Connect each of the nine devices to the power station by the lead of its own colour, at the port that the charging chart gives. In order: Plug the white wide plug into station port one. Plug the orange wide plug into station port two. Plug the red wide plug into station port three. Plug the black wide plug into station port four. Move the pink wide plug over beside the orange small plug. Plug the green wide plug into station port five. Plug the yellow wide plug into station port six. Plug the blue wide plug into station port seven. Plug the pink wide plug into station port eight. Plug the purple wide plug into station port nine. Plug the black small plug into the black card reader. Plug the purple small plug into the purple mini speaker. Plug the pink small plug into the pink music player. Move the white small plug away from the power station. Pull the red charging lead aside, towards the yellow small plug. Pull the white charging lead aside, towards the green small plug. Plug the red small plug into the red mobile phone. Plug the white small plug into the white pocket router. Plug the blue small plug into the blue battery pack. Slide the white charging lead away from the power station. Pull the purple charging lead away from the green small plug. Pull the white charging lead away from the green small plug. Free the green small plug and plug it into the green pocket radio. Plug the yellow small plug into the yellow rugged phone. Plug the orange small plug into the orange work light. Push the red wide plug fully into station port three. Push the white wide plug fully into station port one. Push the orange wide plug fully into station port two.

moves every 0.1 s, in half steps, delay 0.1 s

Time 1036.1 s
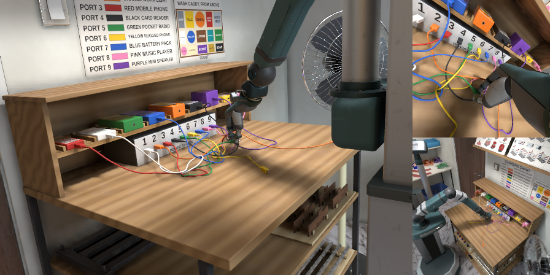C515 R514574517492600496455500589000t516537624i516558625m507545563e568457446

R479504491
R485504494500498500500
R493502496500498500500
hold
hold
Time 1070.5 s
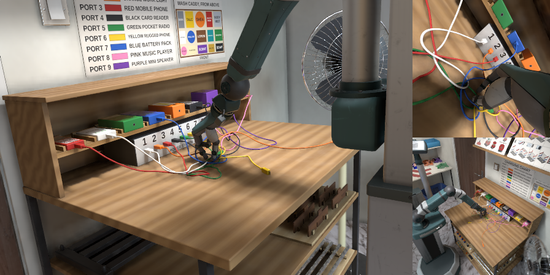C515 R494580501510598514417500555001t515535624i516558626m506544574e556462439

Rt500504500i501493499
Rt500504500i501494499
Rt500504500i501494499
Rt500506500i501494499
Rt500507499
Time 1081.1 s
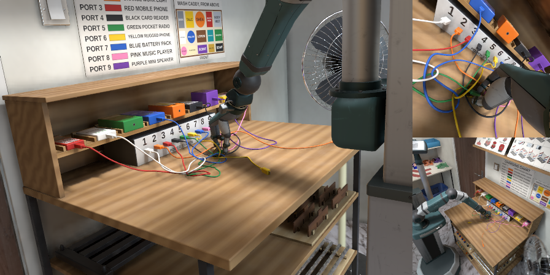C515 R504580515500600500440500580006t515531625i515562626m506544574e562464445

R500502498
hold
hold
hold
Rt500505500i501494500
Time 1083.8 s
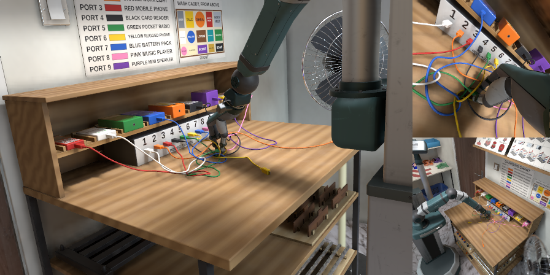C515 R502579514500600500439500579000t515536625i517556626m507544563e561463444

R489494485497506505500
R487494485496508507500
R487496485493512511500
R487500485491516512500
R487500485491518512500
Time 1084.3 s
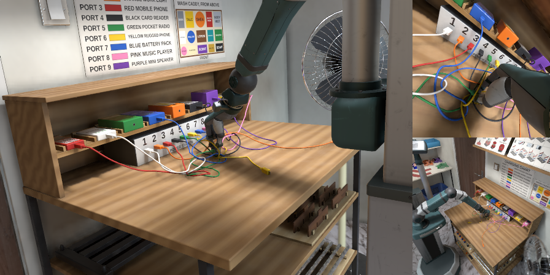C515 R499578510493600496446500584000t515536625i517556626m507544563e560462443

R487500485493514513500
R487500485495512511500
R489504485496508507500
R489504485497506505500
R491504488
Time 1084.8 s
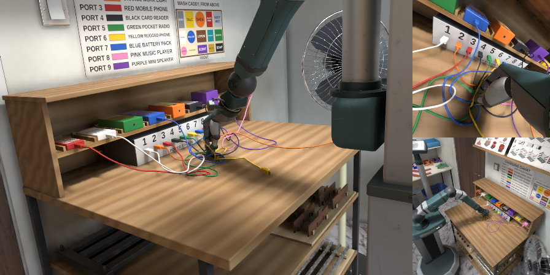C515 R495578506483598492455500589000t515536625i517556626m507544563e559462441

R492502490500502502500
hold
hold
R500500498500500500500
hold
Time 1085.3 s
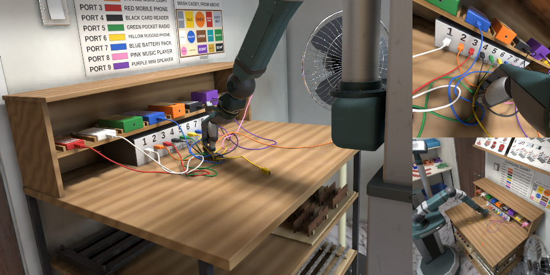C515 R494579505481598491456500590000t515537625i517556626m507544563e558462441

hold
R495500495
R492502490500498500500
R491504488
R490506489500498500500t501514495m500501500
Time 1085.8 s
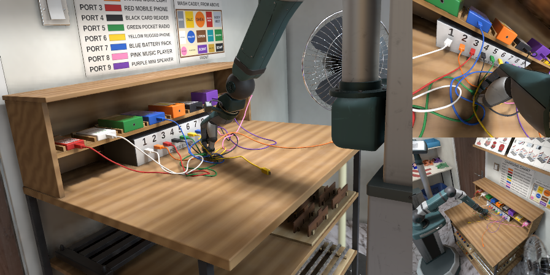C515 R493579503481598491456500590000t515537625i517557626m507544563e557462441

R494504492t501508497i501491496m500500502
Rt500497499i499502499m500499507
Rt500490500i499509499m500499506
Rt500488500i499510499m500500508
Rt500487501i499509500
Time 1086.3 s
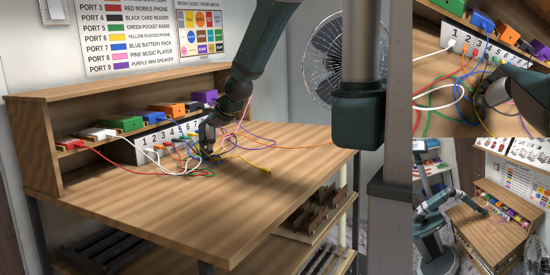C515 R492579502481598491455500589001t515536623i516560625m507543569e557462440

Rt500489501i499508500m500499503
Rt500490501m500500502
hold
Rt500496501
Rt500505500i500497500m500500499
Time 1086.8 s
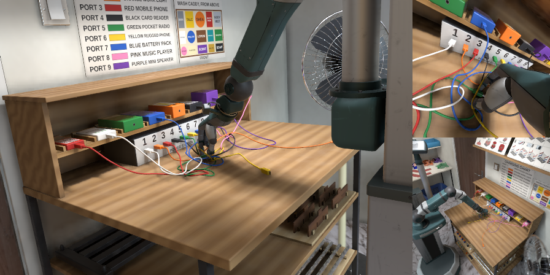C515 R492580502481598491455500589014t515527624i515569625m507543574e557462440

Rt500510499i501492499m500500497
Rt501513497i502488498
Rm500500497
Rt501503499i501497499m500500497
Rt500496501i499504501m500500497
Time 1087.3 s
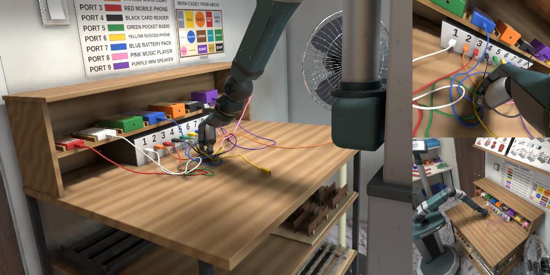C515 R492580502481598491455500589000t516538622i517560623m507543571e557462440

R500498500t500493503i499507502m500500497
R501492502t500494502m499500500
R505486503i499503501m499500502
R509480504t500499500i499500500m500500504
R513476507500500498500
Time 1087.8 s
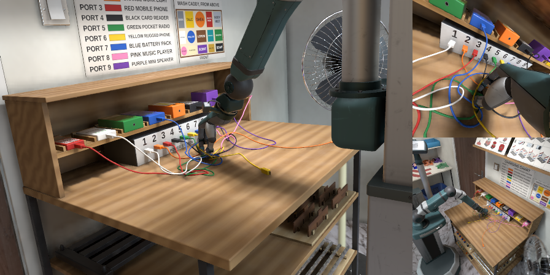C515 R492578503481598491455500589007t515532624i515566625m506543569e558460440

R517470508501498496500i500499500m500500503
R521468507503496495500
R524466502504490491500
R525468498507486487500t500494500i500501500m500500502
R519472496507484487500i500502500
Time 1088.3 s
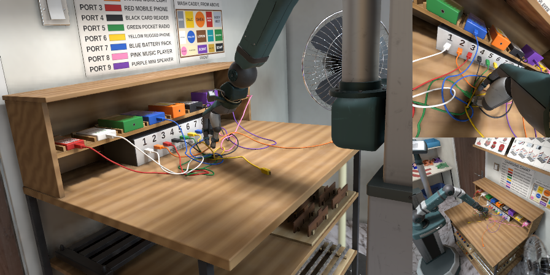C515 R497570504487599493451500587007t515532624i515565625m506543573e562453438

R514482495504488491500
R507492497503494495500
R502498499500498498500
hold
hold
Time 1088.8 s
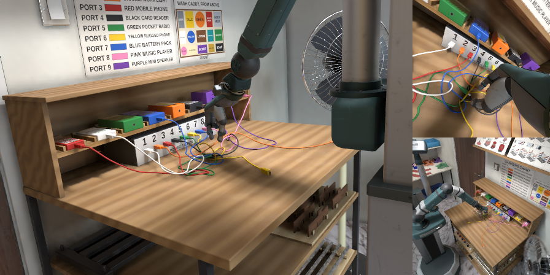C515 R500567503493600495445500583014t515527624i515567625m506543574e563451437

R490504500500496498500t500504501i500495500
R480508499502494499500
R467512499503490497500i500495500
R461516499503486495500t500502499
R461518499503486495500t501507498i501493498m500500499
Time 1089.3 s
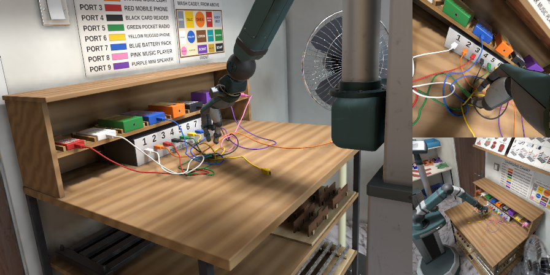C515 R495568503495600496440500580008t515530625i516563625m506543574e560455438

R467522499503490497500t500503499i500497499m500501500
R480526499502494499500t500506499i500494499m500500498
R492528500t500509498i501493498m500500497
R502528499t501510497i502491497
R507524497t500495501i499506501m500500502
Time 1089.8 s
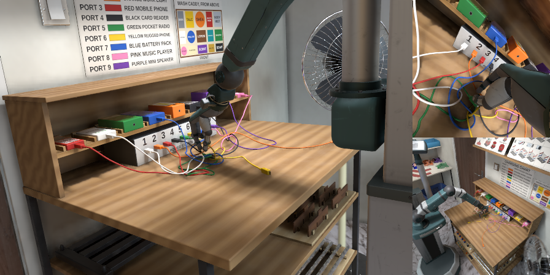C515 R490574504498600497435500576000t515537623i516556624m506543572e556461439

R507520497m500500502
R507516497m500500502
R505514497t499496501m500500501
R502510499
R500506500
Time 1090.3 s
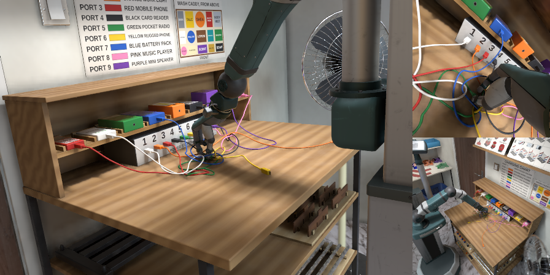C515 R491580503498600498435500576005t515532624i515561625m506543574e556464440

hold
hold
hold
hold
R500498500
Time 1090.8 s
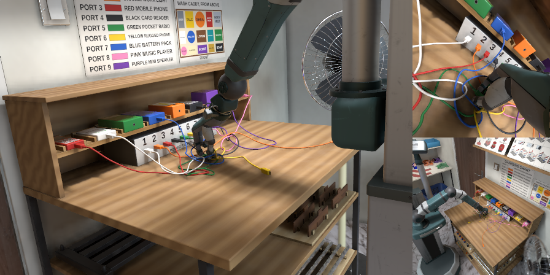C515 R491580503498600498435500576005t515532624i515561625m506543574e556464440

R500496500t500505500i500497500
R500496500
Ri500496500
Rt500504500i500496500
Rt500502499i500498499
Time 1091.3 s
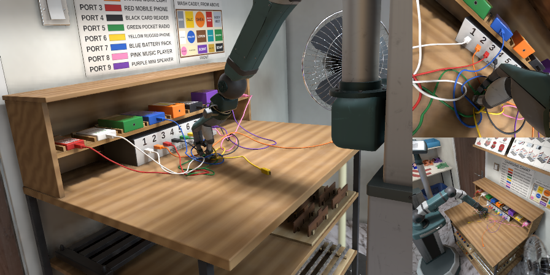C515 R491580503498600498435500576001t515535624i516559625m506543574e556464440

Rt501507498i501494498m500500498
Rt502512496i502489496m500500497
Rt502512496i502489496
Rt502512496i502489496m500500497
Rm500500497
